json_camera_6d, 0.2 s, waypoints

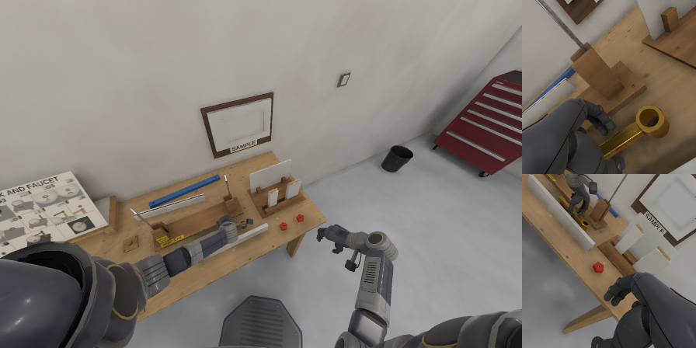R 282 299 740, 0 65 76, -66 -57 49, 54, tips 15 12 124, 23 81 125, 6 81 125, -10 41 66, -22 39 60. L -162 288 924, 0 65 76, 42 69 -59, 40, tips 15 -20 125, 24 -74 125, 6 -74 125, -9 -40 66, -21 -39 60. Base. Camera 1679, 0 -65 -76
{"right": {"position": [0.282, 0.299, 0.740], "rotation": [-0.750, 0.502, -0.430, -0.661, -0.571, 0.486], "gripper": 0.054, "thumb": [0.015, 0.012, 0.124], "index": [0.023, 0.081, 0.125], "middle": [0.006, 0.081, 0.125], "ring": [-0.010, 0.041, 0.066], "little": [-0.022, 0.039, 0.060]}, "left": {"position": [-0.162, 0.288, 0.924], "rotation": [0.908, -0.320, 0.272, 0.420, 0.689, -0.590], "gripper": 0.040, "thumb": [0.015, -0.020, 0.125], "index": [0.024, -0.074, 0.125], "middle": [0.006, -0.074, 0.125], "ring": [-0.009, -0.040, 0.066], "little": [-0.021, -0.039, 0.060]}, "base": [0.000, 0.000, 0.000]}

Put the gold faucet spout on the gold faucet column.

{"right": {"position": [0.282, 0.300, 0.740], "rotation": [-0.750, 0.502, -0.431, -0.661, -0.571, 0.486], "gripper": 0.054, "thumb": [0.015, 0.012, 0.124], "index": [0.023, 0.081, 0.125], "middle": [0.006, 0.082, 0.125], "ring": [-0.010, 0.041, 0.066], "little": [-0.021, 0.039, 0.060]}, "left": {"position": [-0.162, 0.289, 0.925], "rotation": [0.908, -0.320, 0.271, 0.420, 0.689, -0.590], "gripper": 0.040, "thumb": [0.015, -0.019, 0.125], "index": [0.023, -0.075, 0.125], "middle": [0.006, -0.074, 0.125], "ring": [-0.009, -0.040, 0.066], "little": [-0.021, -0.039, 0.060]}, "base": [0.000, 0.000, 0.000]}
